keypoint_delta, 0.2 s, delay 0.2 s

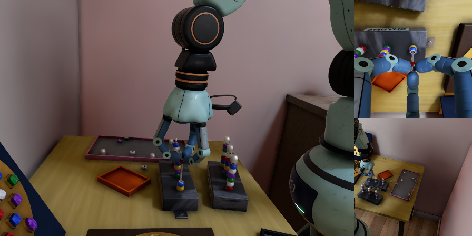R 33 231 472, 0 100 0, -40 0 -92, 10, tips 0 -13 132, 11 6 132, -12 6 133. Base. Camera 1150, 3 29 96, 100 -9 0

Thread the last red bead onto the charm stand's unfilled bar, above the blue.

R501538501497501495501501504t500500499i498499499m502499499 B500500500
